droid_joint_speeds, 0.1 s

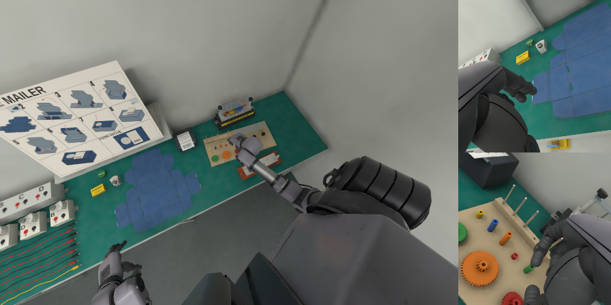R joints -13 7 99 -3 -50 16, 412 -332 892, 1 -1 -100, 98 -20 1, 12, tips 15 28 108, 23 65 110, 5 43 74, -11 41 66, -27 38 59. L joints -20 24 124 14 -66 14, 381 347 1005, 0 0 -100, -100 0 0, 96, tips 15 12 123, 26 -105 124, 5 -106 125, -16 -106 122, -40 -102 103. Torso joints 640. Base. Camera 198 -42 1727, 24 -27 -93, -74 -67 0

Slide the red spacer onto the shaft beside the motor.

[0.58, -0.04, -0.91, 0.11, 0.35, -0.15, 0.88, 0.000, 0.000, 0.000, 0.000, 0.000, 0.000, 0.000, 0.000, 0.000, 0.000, 0.000, 0.000, 0.000, 0.000, 0.000, 0.00, 0.00, 0.00, 0.00, 0.00, 0.00, 0.00, 0.000, 0.000, 0.000, 0.000, 0.000, 0.000, 0.000, 0.000, 0.000, 0.000, 0.000, 0.000, 0.000, 0.000, 0.000, 0.000, 0.000, 0.000, 0.00]
